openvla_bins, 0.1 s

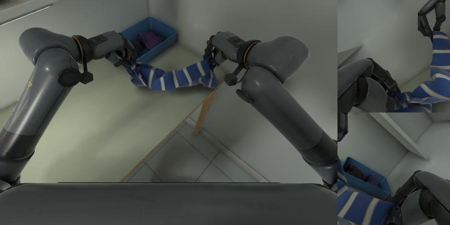R 130 -172 495, -18 11 98, -39 -92 3, 0, tips 14 42 123, 24 51 125, 6 56 123, -13 50 121. L -128 -167 498, 29 19 94, -61 79 3, 0, tips 18 -41 122, 25 -59 123, 6 -56 126, -13 -52 121. Base. Head 0 60. Camera 1370, 0 -50 -87

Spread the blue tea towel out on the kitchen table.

128 128 128 128 128 128 0 128 128 128 128 128 128 128 128 128 128 128 128 127 128 128 128 128 128 0 128 128 128 128 128 128 128 128 128 128 128 128 126 128 138 128 128
